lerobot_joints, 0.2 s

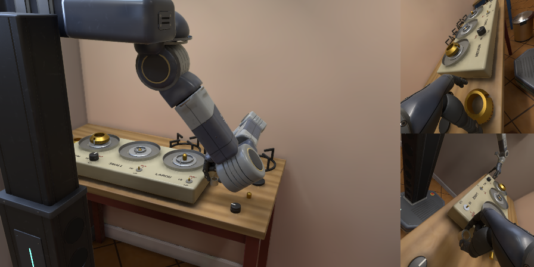R joints 82 41 -88 86 77 -92 -96, 355 -263 84, 0 0 -100, -17 98 0, 12, tips 15 28 124, 15 66 125, 7 44 68, -10 40 60, -21 39 54. L joints 103 66 -110 67 116 -62 -98, 309 488 63, 0 0 -100, -64 77 0, 96, tips 15 12 123, 24 -106 124, 6 -106 125, -10 -40 66, -21 -39 60. Torso joints 694. Base. Camera -564 -544 637, 87 32 -37, 36 -93 3
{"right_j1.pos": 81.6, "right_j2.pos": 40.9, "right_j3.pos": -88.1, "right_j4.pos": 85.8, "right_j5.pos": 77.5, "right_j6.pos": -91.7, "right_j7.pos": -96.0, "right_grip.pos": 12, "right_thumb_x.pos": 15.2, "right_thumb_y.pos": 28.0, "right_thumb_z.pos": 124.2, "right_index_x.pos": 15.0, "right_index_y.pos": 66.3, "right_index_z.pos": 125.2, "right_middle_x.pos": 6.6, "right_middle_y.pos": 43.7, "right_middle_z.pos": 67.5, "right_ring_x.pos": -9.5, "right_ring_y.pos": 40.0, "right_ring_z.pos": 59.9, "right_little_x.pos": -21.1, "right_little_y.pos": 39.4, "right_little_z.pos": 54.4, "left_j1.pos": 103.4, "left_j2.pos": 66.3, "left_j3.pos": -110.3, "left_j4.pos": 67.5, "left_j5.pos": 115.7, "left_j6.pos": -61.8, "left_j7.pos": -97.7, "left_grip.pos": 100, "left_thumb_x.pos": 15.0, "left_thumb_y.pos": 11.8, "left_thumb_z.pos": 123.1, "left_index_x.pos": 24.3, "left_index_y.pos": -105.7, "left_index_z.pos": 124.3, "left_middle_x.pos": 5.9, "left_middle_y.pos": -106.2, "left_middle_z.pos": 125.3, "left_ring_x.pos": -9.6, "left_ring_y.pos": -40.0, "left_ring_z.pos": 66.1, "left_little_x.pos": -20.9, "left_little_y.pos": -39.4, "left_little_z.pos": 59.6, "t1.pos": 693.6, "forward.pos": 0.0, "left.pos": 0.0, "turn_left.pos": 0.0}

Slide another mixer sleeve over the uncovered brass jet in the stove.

{"right_j1.pos": 73.7, "right_j2.pos": 42.9, "right_j3.pos": -83.7, "right_j4.pos": 89.3, "right_j5.pos": 79.6, "right_j6.pos": -92.5, "right_j7.pos": -87.3, "right_grip.pos": 0, "right_thumb_x.pos": 16.1, "right_thumb_y.pos": 39.8, "right_thumb_z.pos": 121.6, "right_index_x.pos": 17.1, "right_index_y.pos": 54.9, "right_index_z.pos": 122.5, "right_middle_x.pos": 6.6, "right_middle_y.pos": 43.7, "right_middle_z.pos": 64.5, "right_ring_x.pos": -9.5, "right_ring_y.pos": 41.0, "right_ring_z.pos": 56.9, "right_little_x.pos": -21.1, "right_little_y.pos": 40.4, "right_little_z.pos": 52.4, "left_j1.pos": 103.3, "left_j2.pos": 66.2, "left_j3.pos": -110.3, "left_j4.pos": 67.3, "left_j5.pos": 115.7, "left_j6.pos": -61.8, "left_j7.pos": -97.7, "left_grip.pos": 100, "left_thumb_x.pos": 15.2, "left_thumb_y.pos": 12.0, "left_thumb_z.pos": 122.5, "left_index_x.pos": 24.1, "left_index_y.pos": -104.9, "left_index_z.pos": 124.5, "left_middle_x.pos": 5.8, "left_middle_y.pos": -106.4, "left_middle_z.pos": 125.3, "left_ring_x.pos": -9.6, "left_ring_y.pos": -40.1, "left_ring_z.pos": 65.4, "left_little_x.pos": -21.5, "left_little_y.pos": -39.6, "left_little_z.pos": 59.1, "t1.pos": 693.7, "forward.pos": 0.0, "left.pos": 0.0, "turn_left.pos": 0.0}
